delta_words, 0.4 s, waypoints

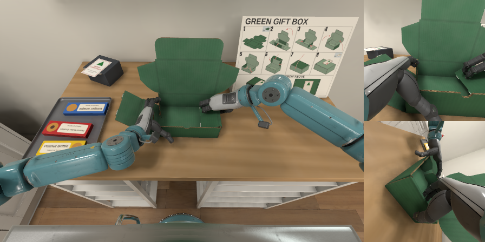R 119 457 375, -8 90 42, -99 -11 3, 47, tips 15 17 125, 21 79 125, 4 77 125. L -53 462 338, 66 65 38, 33 20 -92, 96, tips 14 37 105, 21 -130 107, 4 -131 108. Base. Head 0 54. Camera 510, 0 81 58, 100 0 0

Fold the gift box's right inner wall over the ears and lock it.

R down 23 away 1 tipright 6 close 1t500499500i500497500m500500500 L down 2 tipnear 1t501501498i499502501m500501500 B500500500 E503499
